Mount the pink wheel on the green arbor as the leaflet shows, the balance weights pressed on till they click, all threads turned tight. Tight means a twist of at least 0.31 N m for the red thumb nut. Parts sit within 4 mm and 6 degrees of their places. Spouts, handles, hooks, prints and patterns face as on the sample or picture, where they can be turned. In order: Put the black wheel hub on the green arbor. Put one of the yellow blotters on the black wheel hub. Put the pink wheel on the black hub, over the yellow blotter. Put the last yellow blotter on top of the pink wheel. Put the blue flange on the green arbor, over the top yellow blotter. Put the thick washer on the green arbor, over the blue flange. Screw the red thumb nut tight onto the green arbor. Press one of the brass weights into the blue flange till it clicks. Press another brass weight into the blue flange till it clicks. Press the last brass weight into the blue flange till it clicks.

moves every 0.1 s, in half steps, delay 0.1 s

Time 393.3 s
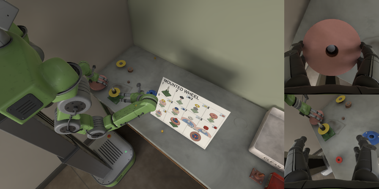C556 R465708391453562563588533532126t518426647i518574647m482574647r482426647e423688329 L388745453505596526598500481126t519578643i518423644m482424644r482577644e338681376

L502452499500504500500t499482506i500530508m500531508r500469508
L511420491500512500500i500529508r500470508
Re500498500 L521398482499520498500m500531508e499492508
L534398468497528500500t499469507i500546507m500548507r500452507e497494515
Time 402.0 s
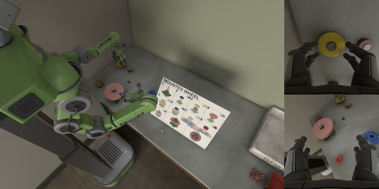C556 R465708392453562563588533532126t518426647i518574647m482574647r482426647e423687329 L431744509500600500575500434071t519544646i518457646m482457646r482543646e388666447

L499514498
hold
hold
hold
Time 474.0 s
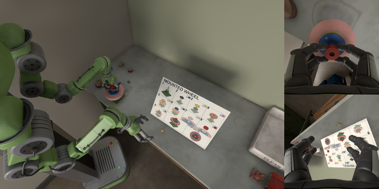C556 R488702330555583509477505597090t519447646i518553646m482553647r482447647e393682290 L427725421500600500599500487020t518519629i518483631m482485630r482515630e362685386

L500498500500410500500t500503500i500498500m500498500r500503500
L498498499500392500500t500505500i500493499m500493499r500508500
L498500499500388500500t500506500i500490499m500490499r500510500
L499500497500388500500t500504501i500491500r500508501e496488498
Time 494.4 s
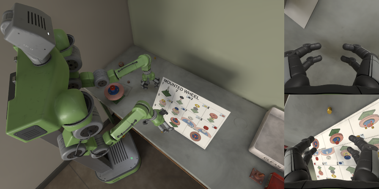C556 R519725351555583509477505597090t519447646i518553646m482553647r482447647e423706311 L500742433515598487401515501050t518533632i518467632m482467632r482533632e417689415

L593478493485470494500
L585478491485468494500
L577478490485468494500
L572480486485468495500
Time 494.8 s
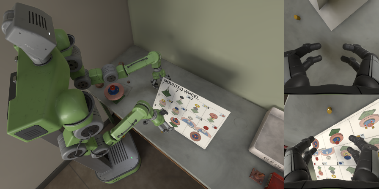C556 R519725351555583509477505597090t519447646i518553646m482553647r482447647e423706311 L520738432521596481404516476050t518533632i518467632m482467632r482533632e432684419

L569482482485468495500
L568482480485468495500
L568482475482468496500e544484504
Re504504502 L569482467482470496500e546484501
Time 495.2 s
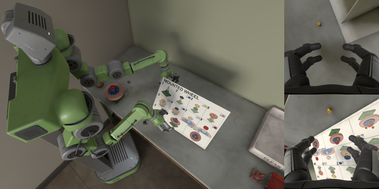C556 R519725351555583509477505597090t519447646i518553646m482553647r482447647e423705311 L535734428528593475413514453050t518533632i518467632m482467632r482533632e442679421

L570482461481470498500
L571486453481472498500
L570496450484474497500
L561512455486478498500
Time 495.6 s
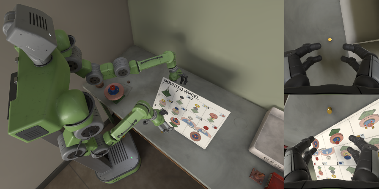C556 R519725351555583509477505597090t519447646i518553646m482553647r482447647e423706311 L551731419534589469425506434050t518533632i518467632m482467632r482533632e453673421

L548526465487482499500
L529536478492488499500
L513540490495492498500
L502532496
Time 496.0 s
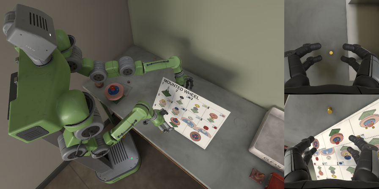C556 R519725350555583509477504597090t519447646i518553646m482553647r482447647e423706311 L560737412538586467433500425050t518533632i518467632m482467632r482533632e461670419

L497520501499498497500
L497510501
hold
hold
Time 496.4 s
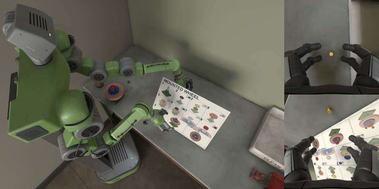C556 R519725351555583509477505597090t519447646i518553646m482553647r482447647e423706311 L561741412539586466435500424050t518533632i518467632m482467632r482533632e462672419

hold
Lt500495502i500505503m500505503r500495503
hold
Lt500497502i500505503m500505503r500495503
Lt500500502i500503503m500505503r500495503
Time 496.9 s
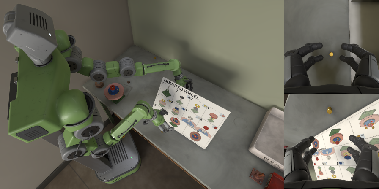C556 R519725351555583509477504597090t519447646i518553646m482553647r482447647e423706311 L561741412539586466435500424042t518529634i518471634m482471634r482529635e462672419

Li500501503m500505503r500495503
Li500499503m500505503r500495503
Lt500500501i500497503m500506502r500494502
Li500497503m500506502r500494502
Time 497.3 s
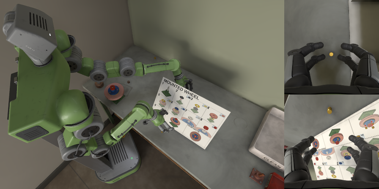C556 R519725351555583509477504597090t519447646i518553646m482553647r482447647e423706311 L561741412539586466435500424042t518530636i518472638m482476638r482524638e462672419

Li500496503m500506502r500494502
Li500496503m500506502r500494502
Lt500501501i500496502m500505502r500496502
Lt500504504i500496502m500502502r500498502
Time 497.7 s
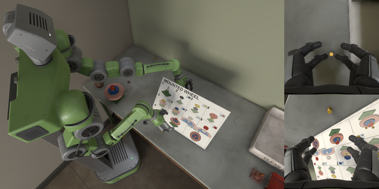C556 R519725351555583509477504597090t519447646i518553646m482553647r482447647e423706311 L561741412539586466435500424047t518529637i518466642m482483641r482517641e462672419

Lt500510508i500494503m500498504r500503504
L496508500t500512508i500494503m500496504r500504504
L496518500t500510505i500494502m500495503r500504503
L497524501i500495502m500497502
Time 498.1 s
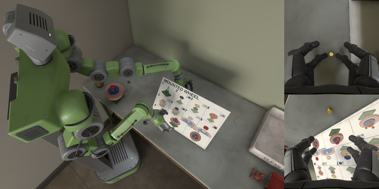C556 R519725351555583509477504597090t519447646i518553646m482553647r482447647e423706311 L561743412539586466435500424066t518541645i518460645m482481645r482520645e462673419

L497524501r500501501
L498520499
L498512499
hold
